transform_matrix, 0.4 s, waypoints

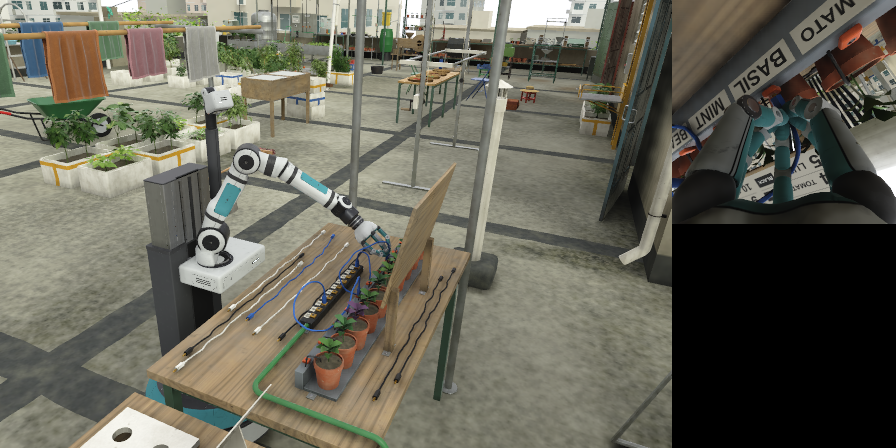R 703 242 101, 79 1 -62, 62 0 79, 2, tips 0 -5 138, 10 -4 145, 10 6 143, -8 7 143, -9 -2 145. Base. Camera 1239 -1427 983, -38 83 -40, 91 42 3
matrix: -0.003 0.619 0.786 0.703 1.000 -0.003 0.007 0.242 0.007 0.786 -0.619 0.101; gripper: 0.002; thumb: 0.000 -0.005 0.138; index: 0.010 -0.004 0.145; middle: 0.010 0.006 0.143; ring: -0.008 0.007 0.143; little: -0.009 -0.002 0.145
base: 0.000 0.000 0.000

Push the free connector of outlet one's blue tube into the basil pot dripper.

matrix: 0.003 0.626 0.780 0.708 1.000 0.004 -0.006 0.241 -0.007 0.780 -0.626 0.076; gripper: 0.000; thumb: 0.000 -0.011 0.144; index: 0.004 -0.001 0.143; middle: 0.005 0.007 0.142; ring: -0.004 0.005 0.143; little: -0.002 0.000 0.142
